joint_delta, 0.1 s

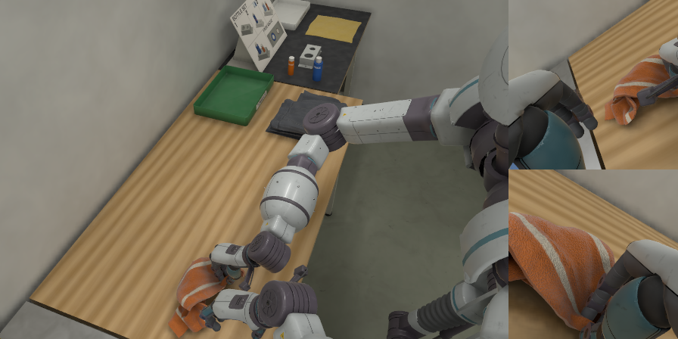R joints 77 24 -93 104 18 -94 107, 646 26 23, 8 -3 -100, 92 -38 9, 2, tips 21 44 154, 30 68 155, 5 64 155. L joints 63 70 -61 135 39 -69 60, 547 241 187, 0 -1 -100, -99 14 0, 71, tips 22 -13 153, 30 -104 155, 6 -104 154. Torso joints 514. Base. Camera 398 674 1136, 17 -69 -70, -97 -24 0

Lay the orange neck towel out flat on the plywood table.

R499500499499500501500498t500504499i500494499m500496499 Lt500500501i500500500m500500500 B500500500
